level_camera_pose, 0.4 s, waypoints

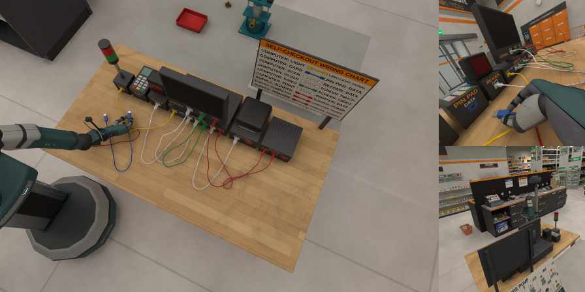R -451 1206 593, 22 45 86, 97 0 -25, 2, tips 16 35 124, 16 61 124, 7 44 63. Base. Camera 2088, 0 94 35, 100 0 0
R387802398522545586597500475002t500500500i500500500m500500500 B500500500

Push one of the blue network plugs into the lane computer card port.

R387798398522545586597500475000t500506498i501495499m500501500
